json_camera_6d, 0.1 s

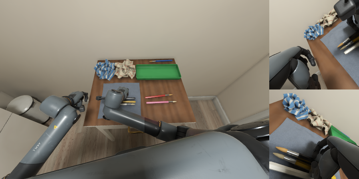R -83 59 709, 1 56 83, 24 -81 54, 0, tips 17 33 108, 25 55 109, 6 45 65, -13 42 58. L -294 86 635, -1 56 83, 4 83 -55, 12, tips 18 -27 107, 26 -66 109, 6 -44 75, -13 -40 66. Base. Head -13 56. Camera 1438, 0 -55 -83
{"right": {"position": [-0.083, 0.059, 0.709], "rotation": [-0.971, -0.193, 0.138, 0.237, -0.809, 0.538], "gripper": 0.000, "thumb": [0.017, 0.033, 0.108], "index": [0.025, 0.055, 0.109], "middle": [0.006, 0.045, 0.065], "ring": [-0.013, 0.042, 0.058]}, "left": {"position": [-0.294, 0.086, 0.635], "rotation": [0.999, -0.031, 0.028, 0.041, 0.831, -0.555], "gripper": 0.012, "thumb": [0.018, -0.027, 0.107], "index": [0.026, -0.066, 0.109], "middle": [0.006, -0.044, 0.075], "ring": [-0.013, -0.040, 0.066]}, "base": [0.000, 0.000, 0.000], "head": [-0.223, 0.985]}

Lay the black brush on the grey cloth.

{"right": {"position": [-0.084, 0.060, 0.708], "rotation": [-0.971, -0.193, 0.138, 0.237, -0.809, 0.538], "gripper": 0.001, "thumb": [0.017, 0.032, 0.108], "index": [0.025, 0.056, 0.109], "middle": [0.006, 0.045, 0.065], "ring": [-0.013, 0.042, 0.058]}, "left": {"position": [-0.294, 0.086, 0.635], "rotation": [0.999, -0.031, 0.028, 0.041, 0.831, -0.555], "gripper": 0.012, "thumb": [0.018, -0.027, 0.107], "index": [0.026, -0.066, 0.109], "middle": [0.006, -0.044, 0.075], "ring": [-0.013, -0.040, 0.066]}, "base": [0.000, 0.000, 0.000], "head": [-0.223, 0.985]}
